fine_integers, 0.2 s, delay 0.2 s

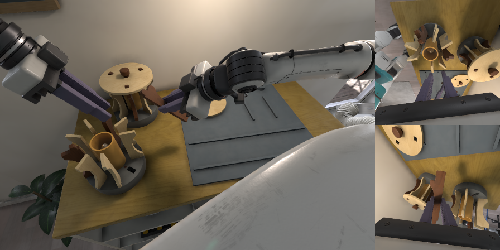R 480 -181 188, 66 36 -66, -66 69 -29, 21. L 487 -25 243, -12 -43 -89, 97 -23 -3, 28. Base. Head -32 50. Camera 135 -41 534, 54 -34 -77, -53 -85 0
47993,-18137,18785,-9865,20722,541,2079,48733,-2486,24255,22029,17610,-5463,2799,0,0,0,-5619,8739

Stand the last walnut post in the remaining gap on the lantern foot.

50961,-13182,20339,-10821,18947,-85,0,50207,-3519,25193,19054,20452,-7167,2799,6,-7,-5,-5617,8739
